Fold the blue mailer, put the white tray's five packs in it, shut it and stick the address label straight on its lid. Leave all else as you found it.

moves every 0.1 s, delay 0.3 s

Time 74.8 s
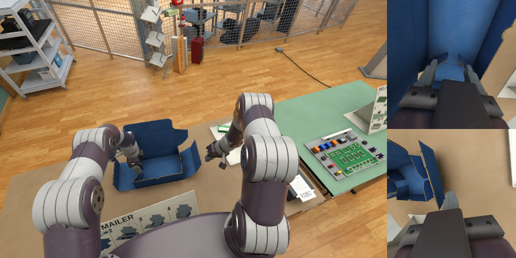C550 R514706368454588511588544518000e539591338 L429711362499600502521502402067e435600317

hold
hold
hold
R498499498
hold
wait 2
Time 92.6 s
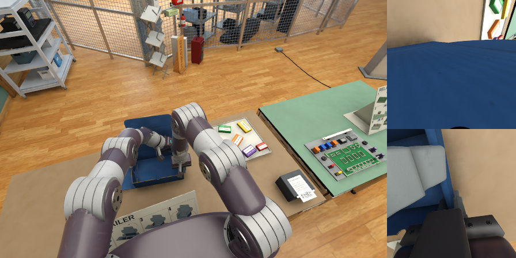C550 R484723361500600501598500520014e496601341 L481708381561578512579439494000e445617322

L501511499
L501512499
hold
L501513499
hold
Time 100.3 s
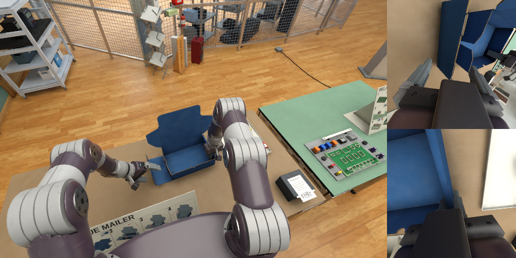C550 R524722382500600500592500538013e528603351 L449712351556578526573438529094e425603309

R500500499499500504500 L514514505
R500500499 L516509506
L518503506
R499501499501500499500 L514497505
R499501499501500498500 L509493503500499500500
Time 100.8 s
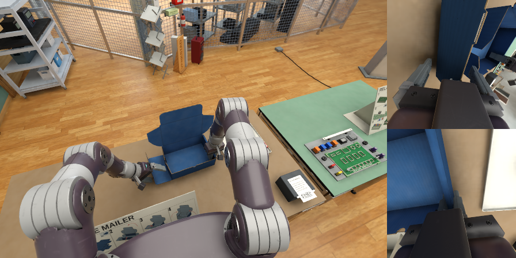C551 R525722381495600498592506539013e531603351 L456719354556578526573438529094e429610311

R498502498502500497500 L509488503
R498502498502500497500 L510485503
R498502498501500498500 L511483504
L513484504
L514485505
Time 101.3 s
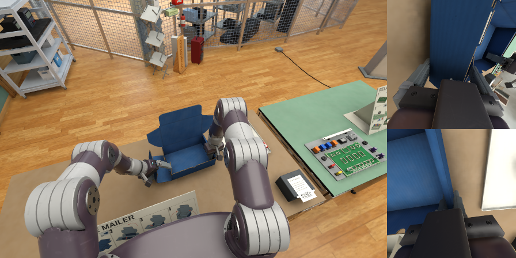C551 R525722382499600500592501538013e529603351 L462715357556579526573438530094e434606312

L515486506
L516487506
L516488506
L517491506
L517493506
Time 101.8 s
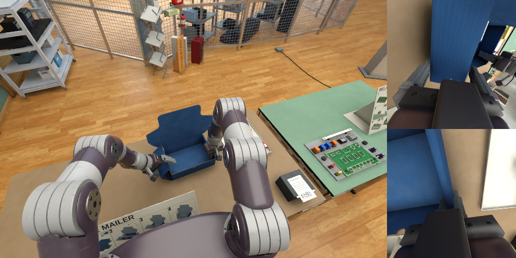C551 R525722382500600500592500538013e528603351 L469707360556579526573438530094e439600312

L511496504
hold
hold
hold
L496502498500500501500
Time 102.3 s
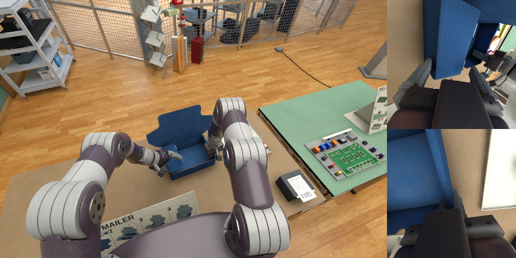C551 R524722382499600500592500539013e528603351 L475705362556579526573438530094e443599312

L492505496499500503481
L491507495499499504500
L492508495498500505476
L494509495494500512500
L496508496489501520494
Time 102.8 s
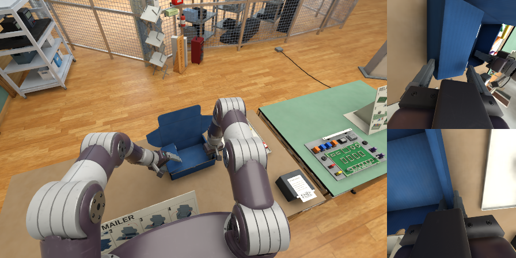C551 R524722382500600500592500539013e528603351 L472707361552581526575442531061e443599313

L498507498488501524500
L499507499489501524497
L500510500490500523500
L500514500490500522497
L499517500493500517500
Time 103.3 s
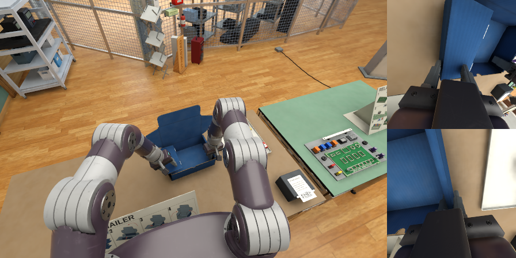C551 R524722382500600500592500539013e528603351 L471711360525596510589473537047e453595319

L498519499497500510488
L497524498499500504500
L495524497500500501468
L495516497
L499512498
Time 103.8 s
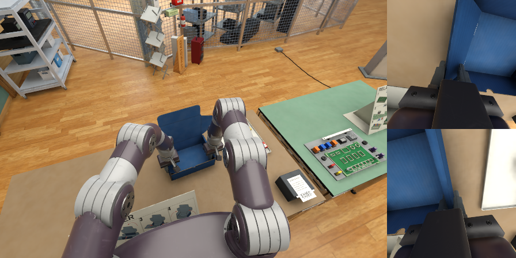C550 R524722382500600500592500539013e528603351 L470719361501600500592499539032e461604322

L500511498499500501500
R497502498
hold
hold
hold
